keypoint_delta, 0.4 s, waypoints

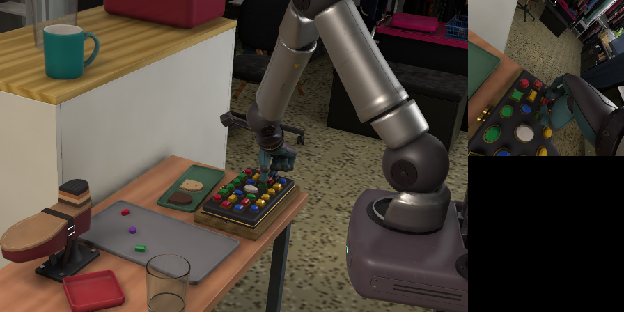R 144 755 1533, 1 100 0, 44 -1 90, 10, tips 18 29 107, 18 63 108, 7 45 63, -10 43 56, -22 42 51. Camera 1584, 3 41 91, 100 -8 0

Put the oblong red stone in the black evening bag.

R499498499498499495504499508t499495500i498505500m500500500r500500500l500500500
